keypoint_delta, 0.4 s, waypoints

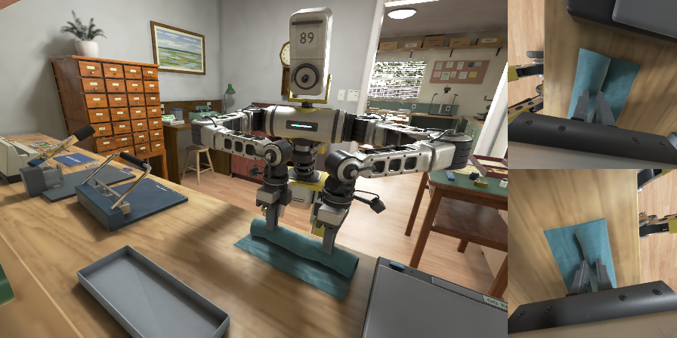R 66 366 566, 0 100 0, 56 0 83, 14. L 199 365 475, 0 100 0, -56 0 -83, 14. Base. Camera 1224, 1 34 94, 100 -4 0

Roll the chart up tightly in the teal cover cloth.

R503492504499499500499500500 L502493504501500500501500500 B500500500
